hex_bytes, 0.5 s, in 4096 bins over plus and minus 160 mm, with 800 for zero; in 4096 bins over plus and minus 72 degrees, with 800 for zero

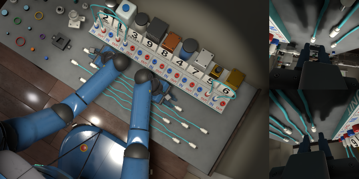R 161 1438 183, 58 73 -35, 52 0 85, 23. L -196 1438 409, -58 73 37, -54 0 -84, 24. Base. Camera 1497, 0 99 17, 100 0 0

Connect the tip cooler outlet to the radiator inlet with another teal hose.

7A880D9DF8137FE814C0B7947D19F98097FF80DBFD800800800
